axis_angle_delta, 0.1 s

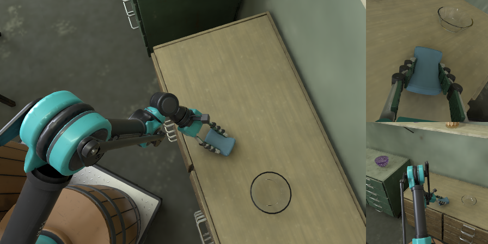R 527 533 647, 81 -1 -59, -2 -100 -1, 50. Camera 494 337 1626, -11 20 -97, 90 44 -1

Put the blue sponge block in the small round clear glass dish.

position: 1.4 0.6 -0.1; rotation: -0.22 0.25 -0.94 0.9; gripper: 4.8
